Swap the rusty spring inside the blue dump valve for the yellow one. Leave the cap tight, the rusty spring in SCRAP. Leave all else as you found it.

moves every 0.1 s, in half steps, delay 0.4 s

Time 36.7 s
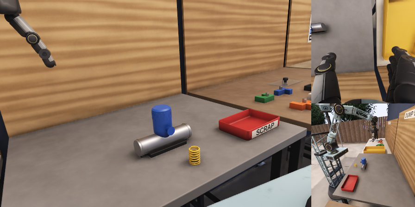C517 R412507383500600500407500463152t500408676i530590678m500590678r470590678e508403327

hold
R510502501500508500500t500503500i500497500m500497500r500497500
R525504505500522500500t500507500i500493500m500493500r500493500
R544504509500546500500t500510500i500490500m500490500r500490500
R561506512500572500500t500510499i500490499m500490499r500490499
R571510513500590500500t500509499i500490499m500490499r500490499
R575510515500598500500t500507500i500490500m500490500r500490500
R575510515500602500500t500507500i500490500m500490500r500490500
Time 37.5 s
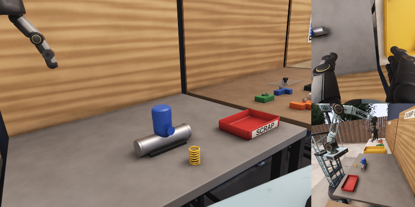C517 R416507383500600500404500473148t500413677i530585679m500585679r470585679e509402326

R574510514500602500500t500507500i500489500m500489500r500489500
R571510513500600500500t500507500i500489500m500489500r500489500
R572512515500600500500t500508499i500489500m500489500r500489500
R572512515499600498500t500508499i500495500m500495500r500495500
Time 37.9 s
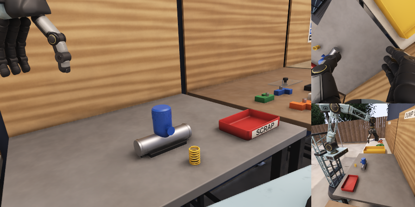C517 R431509386500600500408500538125t500423676i530572678m500572678r470572678e514398320

R571512513499600498500t500509499i500495500m500495500r500495500
R569510514500598500500t500509500i500495500m500495500r500495500
R571512513500598500500t500510500
R572512515500600500500t500506501i500495500m500495500r500495500
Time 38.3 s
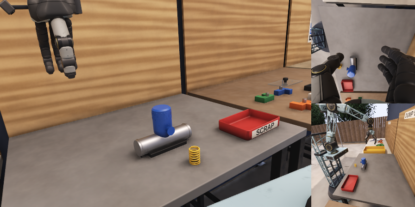C517 R444511389499600500450500586106t500430676i530560678m500560678r470560678e519394314

R570512516502600499500t500499500i500499500m500499500r500499500
R571514513501600497500t500501500
R569514514499600498500i500499500m500499500r500499500
R570516516500600500500t500513500i500493500m500493500r500493500
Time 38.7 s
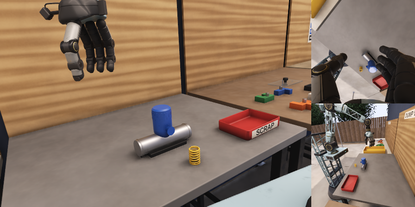C517 R461514392499600500529501596088t500442676i530554678m500554678r470554678e522392310

R572518515500602500500t500502500i500501500m500501500r500501500
R574520514500604500500i500502500m500502500r500502500
R572522515500604500500t500497500
R569526514501604497500
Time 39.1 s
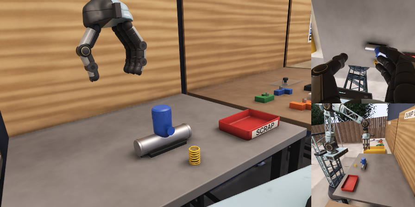C517 R475517395500600500586500551086t500443676i530552678m500552678r470552678e525391308

R567530514501604497500
R557534513500602500500
R542538508500594500500
R525538505500578500500
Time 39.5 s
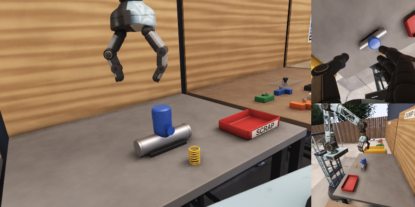C517 R491522398499600500598501478083t500446676i530552678m500552678r470552678e527391307

R508530502502554499500
R503518501501530497500
hold
R500502500500502500500
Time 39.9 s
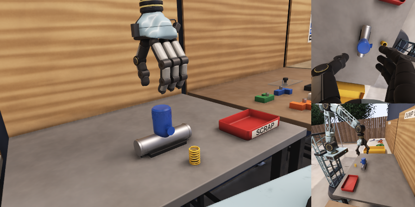C517 R501529401499600500559500419083t500446676i530552678m500552678r470552678e526391310

R500500500
hold
hold
hold
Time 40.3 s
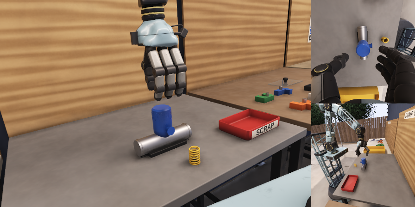C517 R502532401500600500542500409083t500445676i530552678m500552678r470552678e523392311

R500514500t500503500i500497500m500497500r500497500
R499532503t500506500i500494500m500494500r500494500
R499554503t500509500i500490500m500490500r500490500
R499564503t500511500i500489500m500489500r500489500
R500560500t500512500i500488500m500488500r500488500
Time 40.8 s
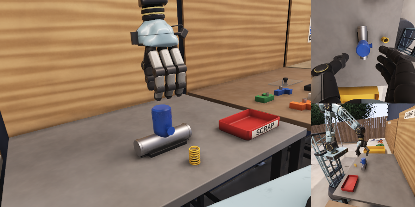C517 R502533401500600500542500409083t500446676i530552678m500552678r470552678e523392311

R500548500t500512500i500488500m500488500r500488500
R502536499t500512500i500488500m500488500r500488500
R500528500t500512500i500488500m500501500r500488500
R500518500t500499499i500489500r500489500
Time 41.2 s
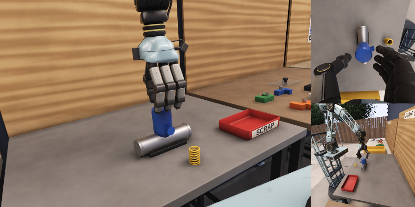C517 R502544401500600500542500409064t500455676i530542678m500542678r470542678e519395317

Ri500489500r500489500
Rt500502499i500497500r500493500
Rt500516497i500498499m500493499r500498499
Rt500528492i500493496m500487497r500494496
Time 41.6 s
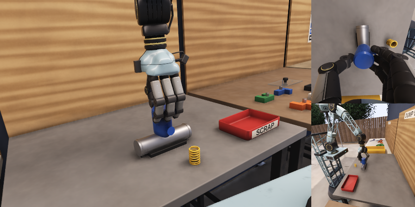C517 R502551401500600500542500409052t500464677i530528678m500539679r470528678e516398322

Rt500535488i500487495m500483497r500489495
Rm500483496r500487495
Rm500482496
hold
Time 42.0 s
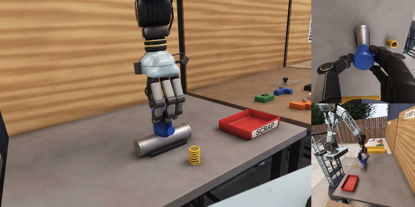C517 R502552401500600500542500409051t500464676i530524678m500538678r470523678e516398322

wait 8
R501498497500490500500
R499498498500476500500
R499498498500454500500
R499498498500436500500
R499498498500420500500
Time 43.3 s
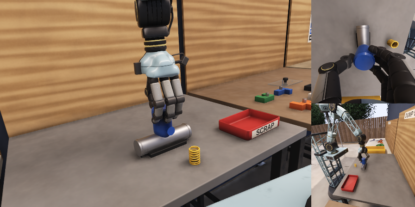C517 R502552402500600500543500410049t500466676i530523677m500539678r470522677e515398323

R499498498500410500500
R499498498500404500500
R499498498500404500500
R502498499500404500500
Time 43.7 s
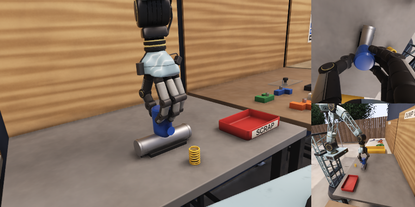C517 R501552401500600500571500430049t500466676i530523677m500539678r470523677e517398323

R502498499500404500500
R502498499500406500500
R502498499500406500500
R501498502500406500500
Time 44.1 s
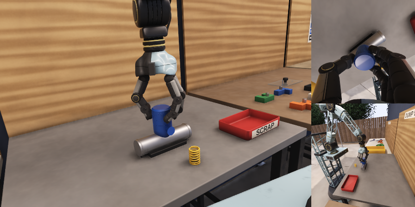C517 R501552401501600500600499492049t500466676i530523677m500539678r470523677e522397325

R501498502500406500500e532500512
R501498502500406500500
R501498502500404500500
R501498502500404500500
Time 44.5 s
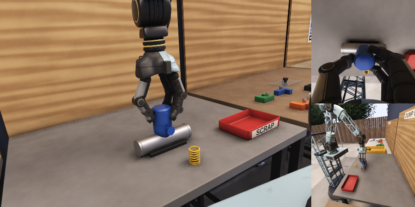C517 R501552400500600500582499557049t500466676i530523677m500539678r470523677e527397326

R502498503500406500500
R502498503500406500500
R499498503500406500500
R499498503500406500500
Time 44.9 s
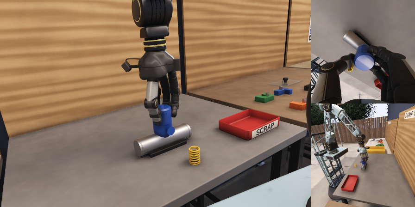C517 R502552400500600500535500594049t500466676i530523677m500539678r470523677e533397328

R499498503500406500500
R499498503500404500500
R499498503500404500500
R499498503500404500500e533506514
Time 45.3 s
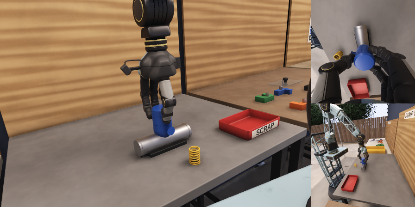C517 R502552400500600500459500591049t500466676i530523677m500539678r470523677e538397330

R499498503499404498500t500530489m500480495r500486495
R499498503499402498500
R499498503500402500500
R499498503500400500500
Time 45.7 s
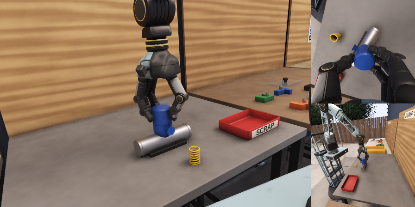C517 R503551400500600500410500544049t500466676i530523677m500539678r470523677e544398332

R498498501500400500500
R498498501500402500500e541512518
R498498501500402500500
R498498501502402499500
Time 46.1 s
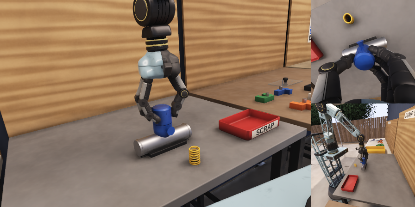C517 R503551401500600500403500474049t500466676i530523677m500539678r470523677e551399335

R500498500502400499500
R500500500500398500500
R500500500499396498500
R500498500500396500500e553528525
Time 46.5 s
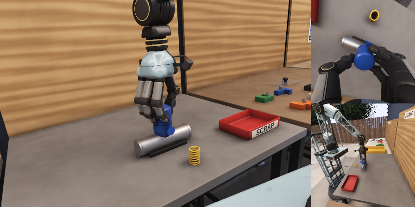C517 R502551401500600500445500417049t500466676i530523677m500539678r470523677e559402340

R502500499500398500500
R502500499500398500500
R503500501502410499500
R503498501502446499500
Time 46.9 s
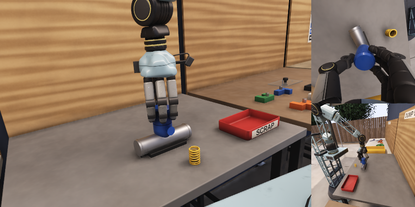C517 R501551401500600500517500401049t500466676i530523677m500539678r470523677e568406344

hold
hold
Rt500527491i500489497m500482496r500487496e515510504
Rt500513497i500495499m500492499r500494499
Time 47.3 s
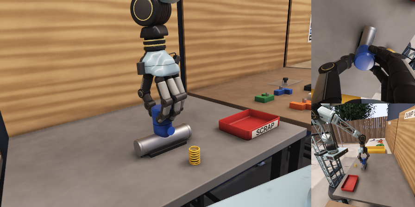C517 R501551401500600500575500434049t500466676i530523677m500539678r470523677e578412350

Rt500499500i500501500m500500501r500500501e521514510
R506500501500502500500m500501500r500501500
hold
R503502498500506500500t500500499i500501499m500501499r500501499
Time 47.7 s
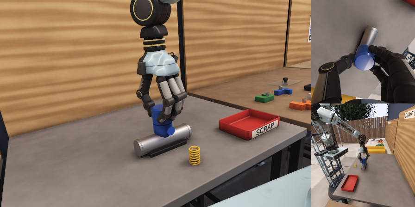C517 R501551401500600500577500436049t500466676i530523677m500539678r470523677e580414351

R501502497500516500500t500500499i500502500m500502500r500501500
R499500496500532500500t500496499i500508500m500505500r500506499e474480486
R499500496500560500500t500492500i500515501m500508500r500516500
R499500496500586500500t500489500i500516501m500508500r500517500
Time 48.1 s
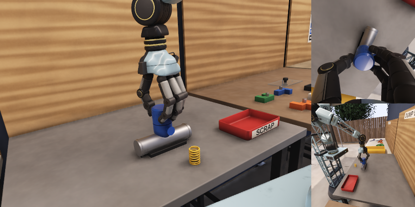C517 R501551401500600500577500436054t500463676i530524678m500541678r470525678e583416352

R499500498500598500500t500494500m500505500r500511500
R500498500500602500500t500499500m500501500
R498498501500602500500m500499500r500501500
R500498500501600502500m500498500
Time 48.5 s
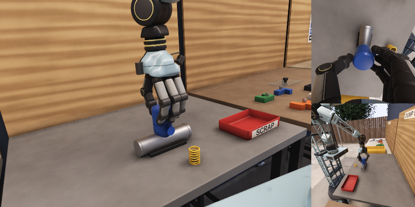C517 R501551400500600500552500415065t500458675i530534678m500547678r470535678e578412349

R500500500501600502500m500497500
R499500498500600500500m500497500
R500500500500600500500m500497500
R498498501500600500500m500497500
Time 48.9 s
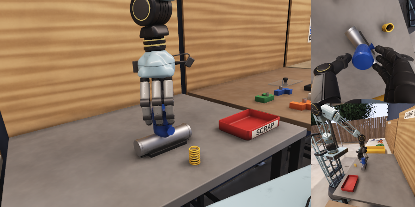C517 R501551401500600500481500402071t500455676i530542678m500549678r470542678e567406344

R500498500500600500500m500496500
R500500500500598500500
R500500500500596500500
R501498502500596500500
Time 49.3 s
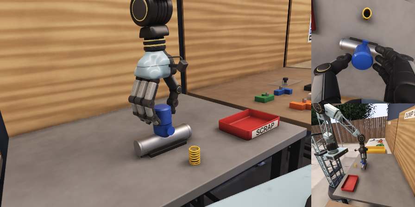C517 R501551401500600500420500440067t500455676i530542678m500546678r470542678e557401339

R501498502500596500500
R500500500501596502500
R500500500501596502500
R500500500500596500500
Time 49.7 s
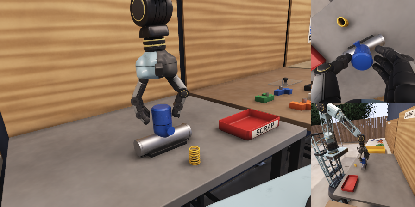C517 R501551401500600500400500499064t500455676i530542678m500543678r470542678e549399335

R500500500500596500500
R500500500500596500500
R502500499500596500500
R503500501500596500500e483500492
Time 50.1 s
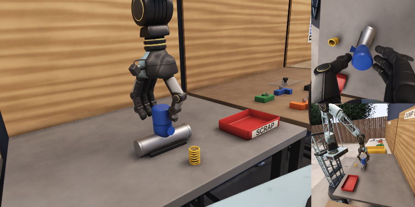C517 R501551401500600500423500564064t500455676i530542678m500543678r470542678e543398332

R501500502500596500500
R502498499500596500500
R499498498500596500500
R500500500500596500500
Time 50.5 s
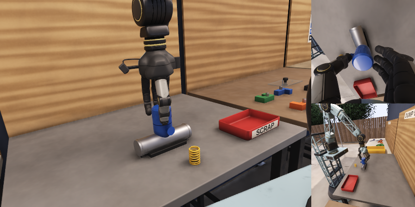C517 R501551401500600500492500600064t500455676i530542678m500543678r470542678e537397330

R501500502500596500500
R502500499500596500500
R501500497500596500500
R502500499500596500500
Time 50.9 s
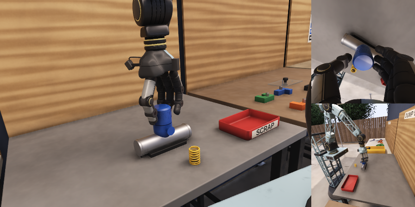C517 R502551401500600500559500581064t500455676i530542678m500543678r470542678e533397328

R500500500500596500500
R499500498500596500500
R499500498500596500500
R500500500500596500500
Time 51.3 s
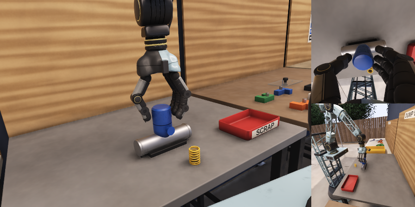C517 R502551401500600500597500524064t500455676i530542678m500543678r470542678e528397326

R500500500500596500500
R499500498499594498500
R500500500499566498500
R500500500500530500500
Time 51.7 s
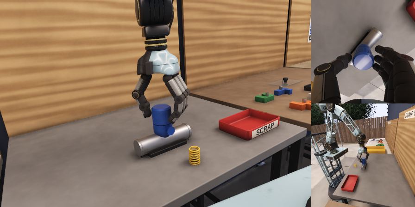C517 R502551401499600500589501455064t500455676i530542678m500543678r470542678e523397324

hold
hold
Ri500499500
Rt500504500i500495500m500496500r500496500
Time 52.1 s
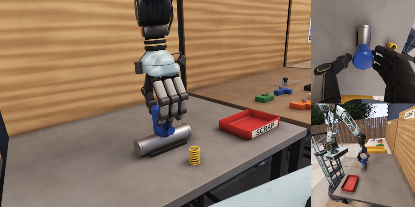C517 R502551401500600500552500414064t500455676i530542678m500543678r470542678e517398322

Rt500507500i500492500m500492500r500493500
Rt500510500i500490500m500489500r500490500
R500500500500498500500t500512500i500489500m500488500r500489500
R500500500500496500500t500499500i500488500m500500499r500489500
R500502500500486500500i500488500r500489501
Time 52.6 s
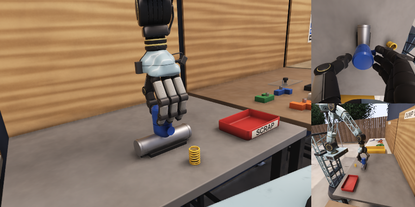C517 R502551401500600500551500414063t500456676i530541678m500542678r470542678e517398322

R502502499500470500500i500488499m500500499r500489500
R503500501502442499500t500501500i500499500
R501498502502418499500t500513497i500496497m500494499r500498498e528496510
R498498501500406500500t500525494i500491496m500488498r500495497
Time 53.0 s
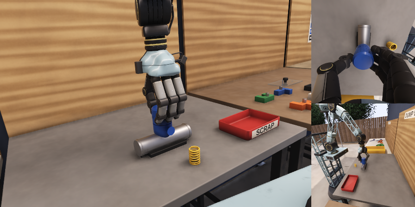C517 R502551401500600500552500414052t500461676i530530678m500537679r470531678e517398322

R501498502500404500500t500532489i500484493m500483496r500491495
R501498502500404500500t500529490i500484494r500489496
R501498502500404500500t500530490i500482494m500480496r500488496
R501498502500404500500t500529490
